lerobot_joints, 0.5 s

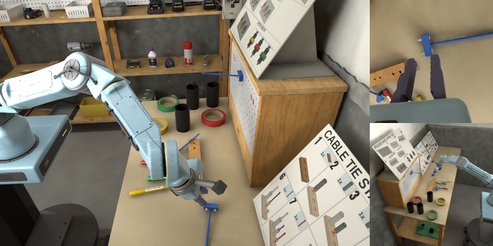R joints 10 66 -42 64 54 66 109, 726 -293 61, 44 12 -89, -18 -96 -21, 24. Torso joints 496. Camera 705 -761 643, -2 82 -57, 100 -1 -5
{"j1.pos": 10.1, "j2.pos": 66.0, "j3.pos": -41.7, "j4.pos": 63.8, "j5.pos": 54.0, "j6.pos": 66.5, "j7.pos": 108.8, "grip.pos": 33, "t1.pos": 496.2}

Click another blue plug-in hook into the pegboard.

{"j1.pos": 10.6, "j2.pos": 70.0, "j3.pos": -41.3, "j4.pos": 59.0, "j5.pos": 55.1, "j6.pos": 65.4, "j7.pos": 111.3, "grip.pos": 33, "t1.pos": 496.3}
